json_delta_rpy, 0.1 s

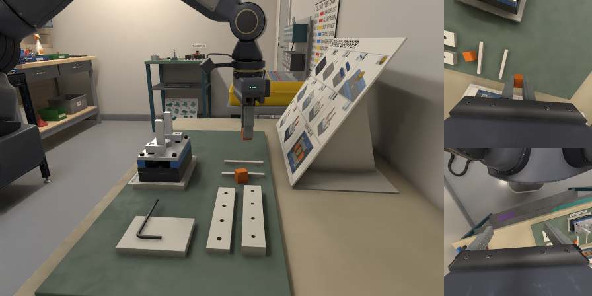R 274 -120 320, 0 0 -100, 0 100 0, 110. L 556 389 73, 0 0 -100, -42 91 0, 16. Base. Camera 693 -208 266, -29 89 -36, 95 31 -1

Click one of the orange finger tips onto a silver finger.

{"left": {"position": {"x": -7.6, "y": -6.7, "z": 22.6}, "rotation": {"roll": 0.0, "pitch": -0.2, "yaw": -0.5}, "grip": 0.00}}
